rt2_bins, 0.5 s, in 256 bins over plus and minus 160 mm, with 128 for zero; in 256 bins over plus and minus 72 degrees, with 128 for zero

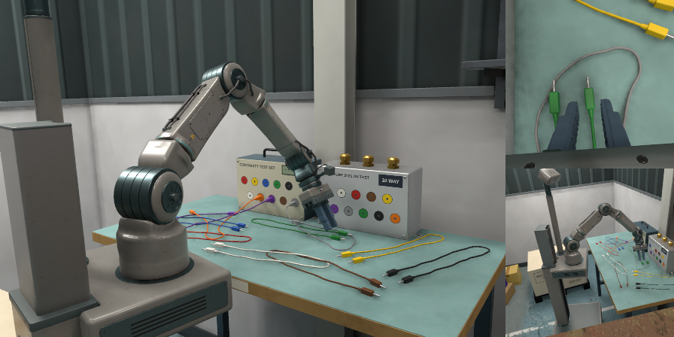R 635 2 43, 9 -49 -87, -98 -18 0, 24. Base. Camera -335 -818 450, 63 76 -18, 77 -64 -4

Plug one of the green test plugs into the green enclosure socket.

0 130 120 109 128 128 129 255 128 128 128
